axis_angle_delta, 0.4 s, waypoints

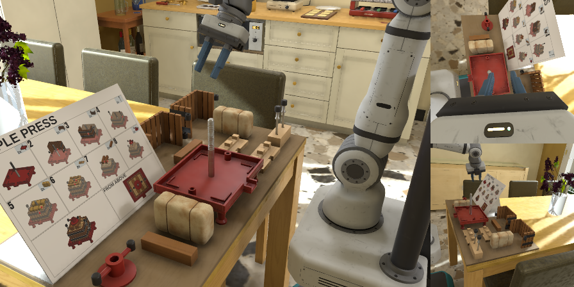R 432 97 338, 22 49 -84, 98 -10 20, 36. Camera -9 914 625, 40 -79 -46, -89 -46 0

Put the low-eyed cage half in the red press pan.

position: 14.5 -5.7 -5.2; rotation: 0.69 0.64 0.34 9.5
